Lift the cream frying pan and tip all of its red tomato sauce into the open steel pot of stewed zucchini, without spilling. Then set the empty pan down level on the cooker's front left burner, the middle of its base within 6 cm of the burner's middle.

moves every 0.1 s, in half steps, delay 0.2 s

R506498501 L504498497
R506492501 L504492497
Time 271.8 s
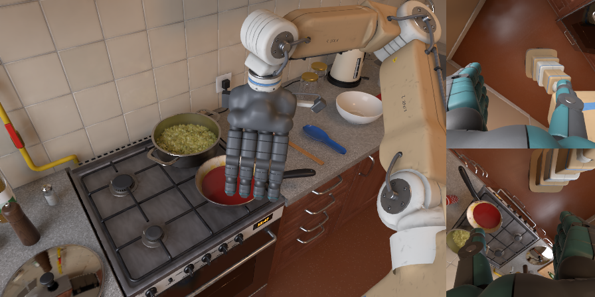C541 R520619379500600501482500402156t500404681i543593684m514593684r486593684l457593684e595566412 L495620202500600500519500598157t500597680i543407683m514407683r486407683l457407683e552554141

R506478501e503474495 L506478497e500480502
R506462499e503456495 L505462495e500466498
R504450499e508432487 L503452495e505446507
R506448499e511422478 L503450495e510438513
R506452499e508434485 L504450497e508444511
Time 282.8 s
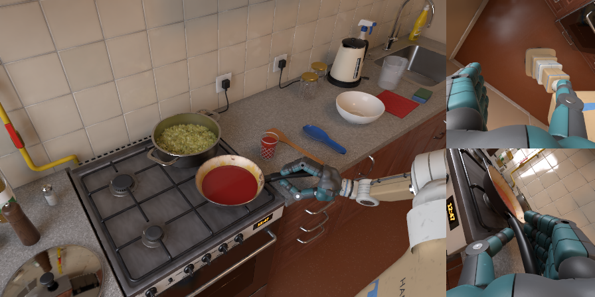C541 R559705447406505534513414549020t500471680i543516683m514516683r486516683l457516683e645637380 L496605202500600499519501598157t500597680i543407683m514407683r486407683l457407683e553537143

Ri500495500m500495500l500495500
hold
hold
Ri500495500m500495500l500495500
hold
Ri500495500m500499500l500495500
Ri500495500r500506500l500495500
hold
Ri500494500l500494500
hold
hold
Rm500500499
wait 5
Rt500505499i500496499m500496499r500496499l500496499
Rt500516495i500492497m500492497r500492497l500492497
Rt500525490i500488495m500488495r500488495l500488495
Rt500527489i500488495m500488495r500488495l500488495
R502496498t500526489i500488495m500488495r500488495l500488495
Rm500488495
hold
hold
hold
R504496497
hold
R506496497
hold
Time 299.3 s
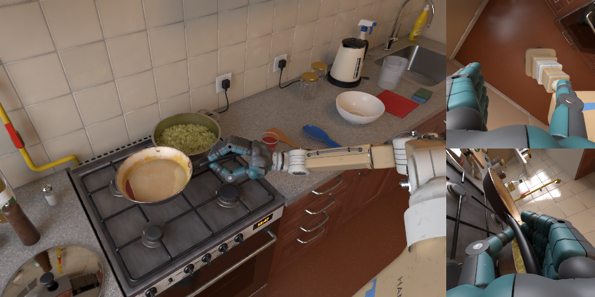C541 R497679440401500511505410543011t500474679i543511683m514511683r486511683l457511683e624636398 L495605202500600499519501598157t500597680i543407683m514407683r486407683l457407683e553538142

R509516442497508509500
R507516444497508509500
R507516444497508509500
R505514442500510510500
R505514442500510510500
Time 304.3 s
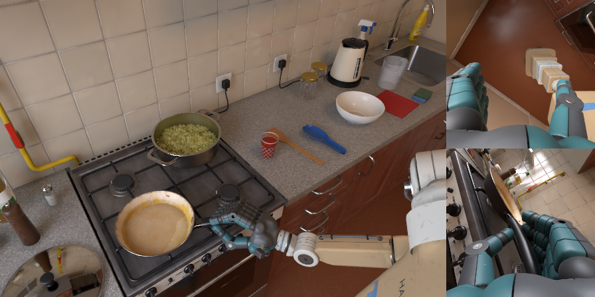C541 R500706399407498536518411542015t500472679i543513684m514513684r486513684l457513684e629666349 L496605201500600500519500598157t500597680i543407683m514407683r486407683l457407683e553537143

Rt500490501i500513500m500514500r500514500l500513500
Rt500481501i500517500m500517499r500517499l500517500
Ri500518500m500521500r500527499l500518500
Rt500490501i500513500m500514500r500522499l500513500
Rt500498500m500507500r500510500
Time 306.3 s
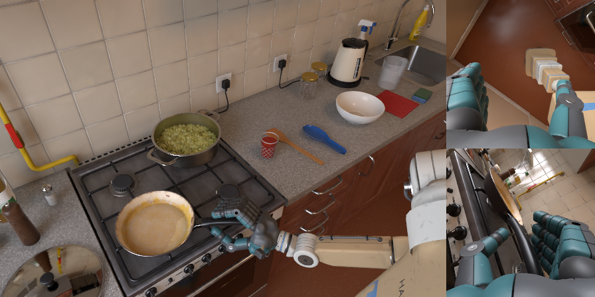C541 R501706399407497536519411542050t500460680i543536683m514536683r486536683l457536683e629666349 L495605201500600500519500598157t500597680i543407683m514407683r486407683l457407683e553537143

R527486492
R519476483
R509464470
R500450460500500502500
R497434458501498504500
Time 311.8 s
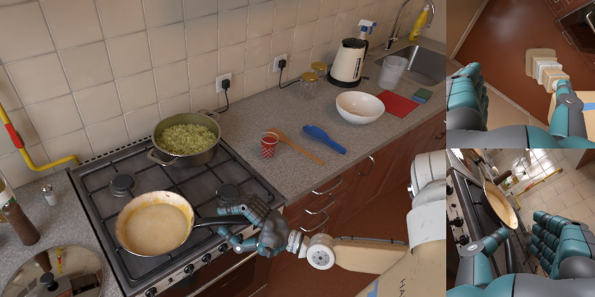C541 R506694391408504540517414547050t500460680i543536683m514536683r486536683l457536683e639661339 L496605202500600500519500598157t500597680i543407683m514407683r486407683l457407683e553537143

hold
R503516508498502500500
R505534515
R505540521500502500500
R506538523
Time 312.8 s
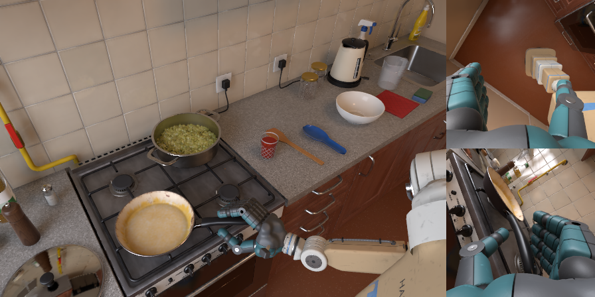C541 R505705397409504542518414548050t500460680i543536683m514536683r486536683l457536683e634664344 L496605201500600500519500598157t500597680i543407683m514407683r486407683l457407683e553537143

R482502501
R490500502
hold
hold
hold
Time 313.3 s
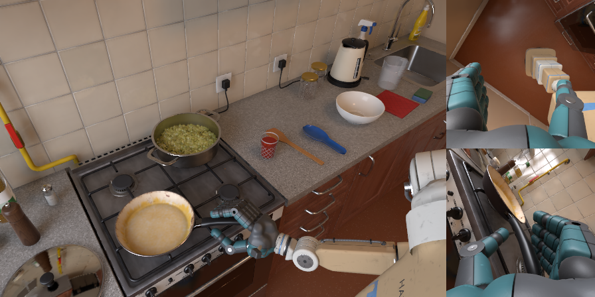C541 R500706398409504542518414548050t500460680i543536683m514536683r486536683l457536683e630666345 L495605201500600500519500598157t500597680i543407683m514407683r486407683l457407683e553537143

Rt500502500i500498500m500498500r500498500l500498500
R502498500t500505500i500496500m500496500r500496500l500496500
Ri500496500m500496500r500496500l500496500
Rt500505500i500496500m500496500r500496500l500496500
Rt500505500i500496500m500496500r500496500l500496500
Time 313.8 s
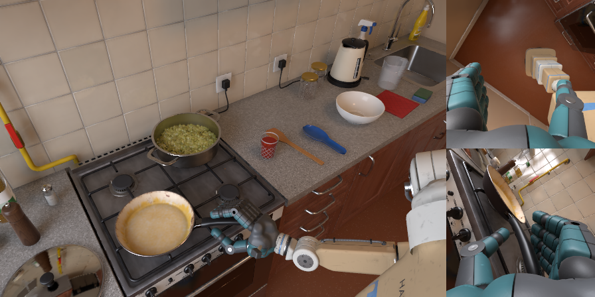C541 R500706398409504542518414548045t500463680i543533683m514533683r486533683l457533683e630666345 L496605201500600500519500598157t500597680i543407683m514407683r486407683l457407683e553537143

Rt500505500i500496500m500496500r500496500l500496500
Rt500504500i500496500m500496500r500496500l500496500
Rt500504500i500496500m500496500r500496500l500496500
Rt500504500i500496500m500496500r500496500l500496500
Rt500504500i500496500m500496500r500496500l500496500
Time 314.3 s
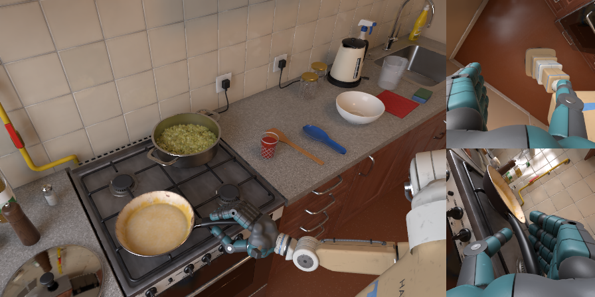C541 R500706397409504542518414548034t500468680i543528683m514528683r486528683l457528683e630666345 L496605201500600500519500598157t500597680i543407683m514407683r486407683l457407683e553537143

Rt500504500i500496500m500496500r500496500l500496500
Rt500504500i500496500m500496500r500496500l500496500
Rt500504500i500496500m500496500r500496500l500496500
Rt500504500i500496500m500496500r500496500l500496500
Rt500499500i500496500m500496500r500496500l500496500
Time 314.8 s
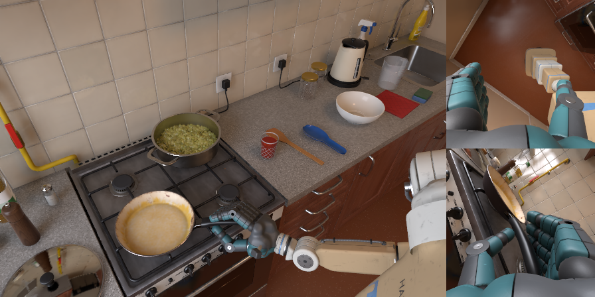C541 R500706397409504542518414548023t500473680i543522683m514522683r486522683l457522683e630666345 L496605201500600500519500598157t500597680i543407683m514407683r486407683l457407683e553537143

Ri500496500m500496500r500502500l500496500
Ri500496500m500496500l500496500
Ri500496500m500496500r500503500l500496500
hold
Ri500495500m500495500l500495500
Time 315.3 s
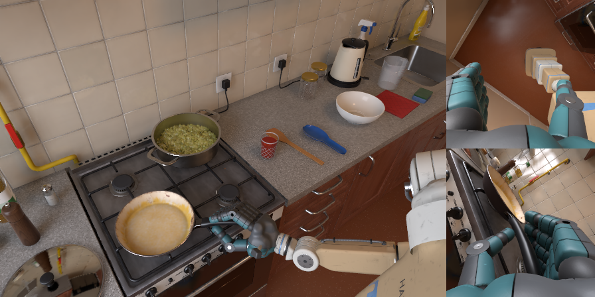C541 R500706398409504542518414548021t500472680i543519683m514519683r486519683l457519683e630666345 L496605201500600500519500598157t500597680i543407683m514407683r486407683l457407683e553537143

hold
Ri500495500m500495500l500495500
Ri500495500m500495500l500495500
Ri500495500m500495500l500495500
Ri500495500m500495500l500495500
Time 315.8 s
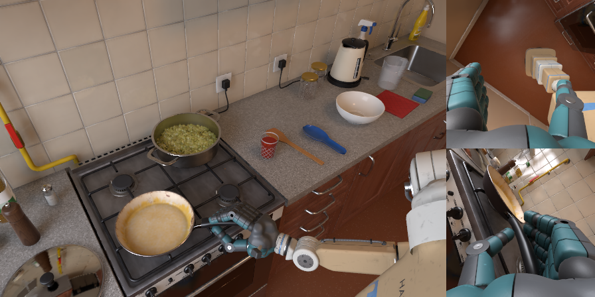C541 R500706398409504542518414548019t500472680i543517684m514517684r486517684l457517684e630666345 L496605201500600500519500598157t500597680i543407683m514407683r486407683l457407683e553537143

Ri500495500m500495500l500495500
Ri500494500m500494500l500494500
Rm500499500
hold
Ri500494499l500494499
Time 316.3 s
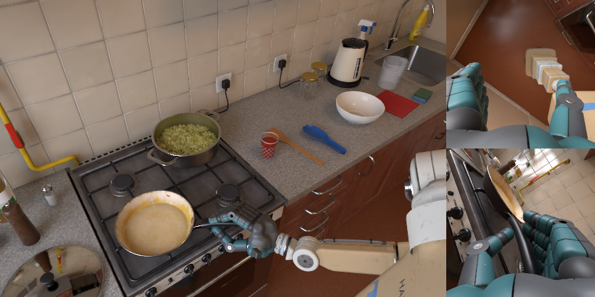C541 R500706398409504542518414548018t500472680i543515684m514515684r486515684l457515684e630666345 L496605201500600500519500598157t500597680i543407683m514407683r486407683l457407683e553537143

hold
hold
hold
hold
hold
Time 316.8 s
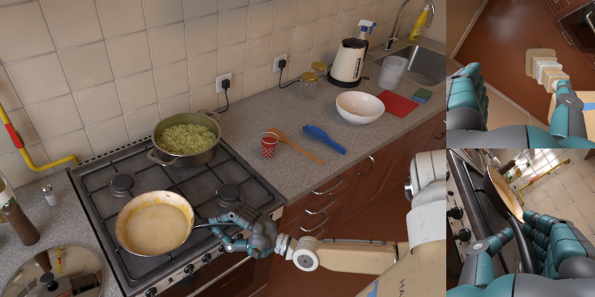C541 R500706398409504542518414548017t500472680i543515684m514515684r486515684l457515684e630666345 L496605201500600500519500598157t500597680i543407683m514407683r486407683l457407683e553537143

Rt500510497i500495498m500495498r500495498l500495498
Rt500520492i500490496m500490496r500490496l500490496
Rt500528488i500487495m500487495r500487495l500487495
hold
Rt500523491i500490496m500490496r500490496l500490496
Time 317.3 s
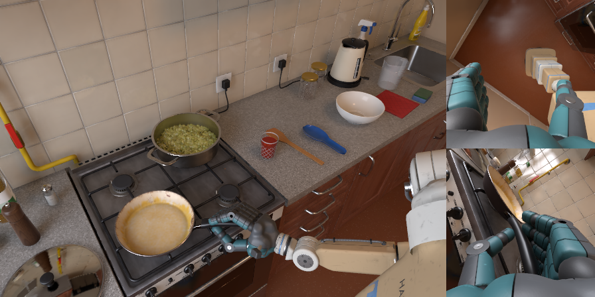C541 R500706398409504542518414548013t500474679i543513683m514513683r486513683l457513683e630666345 L495605201500600500519500598157t500597680i543407683m514407683r486407683l457407683e553537143

Rt500526489i500489495m500489495r500489495l500489495
hold
hold
hold
hold
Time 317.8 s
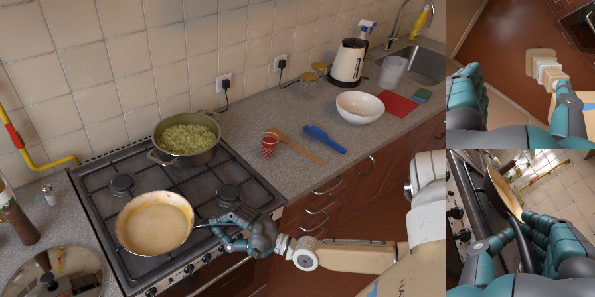C541 R500706398409504542518414548012t500474679i543512683m514512683r486512683l457512683e630666345 L495605201500600500519500598157t500597680i543407683m514407683r486407683l457407683e553537143

hold
hold
hold
hold
hold
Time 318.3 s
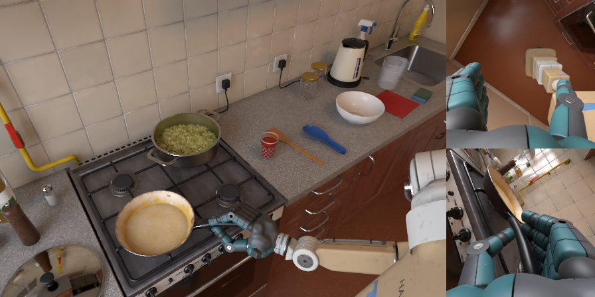C541 R500706397409504542518414548012t500474679i543512683m514512683r486512683l457512683e630666345 L495605201500600500519500598157t500597680i543407683m514407683r486407683l457407683e553537143

hold
hold
R504484501500500502500
R504468501501500504500
R509446505501500506500
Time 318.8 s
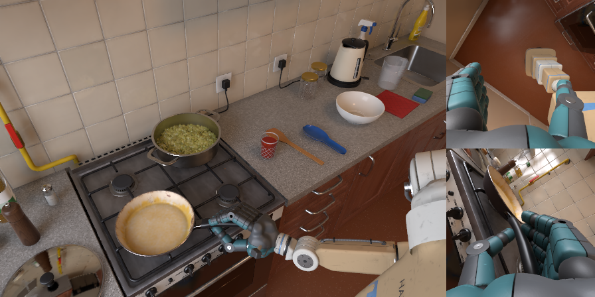C541 R500706398409504542518414548012t500474679i543512683m514512683r486512683l457512683e630666345 L495605201500600500519500598157t500597680i543407683m514407683r486407683l457407683e553537143

R516432510501500508500
R525422516502498510500
R534420523501496508500
R543424530499496508500
R548430533499496508500
